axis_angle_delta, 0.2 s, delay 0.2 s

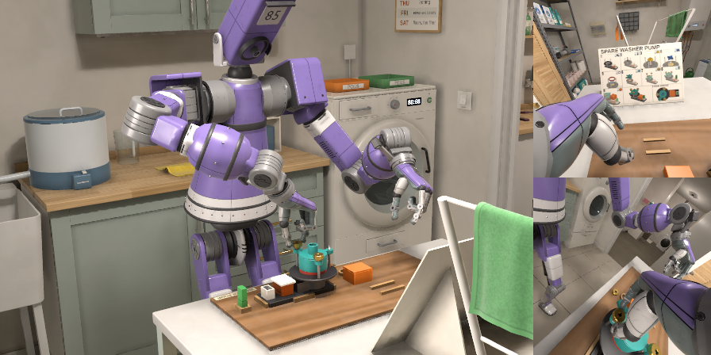R 389 -67 130, 0 0 -100, -19 98 0, 18, tips 15 24 124, 15 70 125, 7 43 74, -10 40 66. L 483 193 164, 11 -46 -88, -97 -25 0, 23, tips 15 -20 125, 15 -73 126, 7 -43 74, -10 -40 66. Base. Camera 1665 -889 665, -84 49 -24, 51 86 -3

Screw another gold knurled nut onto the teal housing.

right position: 0.0 0.1 0.0; rotation: 0.00 0.00 1.00 51.6; gripper: 1.7; thumb: 0.0 0.0 0.0; index: 0.0 -0.1 0.0; middle: 0.0 0.0 0.0; ring: 0.0 0.1 -0.1
left position: 0.0 0.0 0.0; gripper: 2.3; thumb: 0.0 0.0 0.0; index: 0.0 0.0 0.0; middle: 0.0 0.0 0.0; ring: 0.0 0.0 -0.1
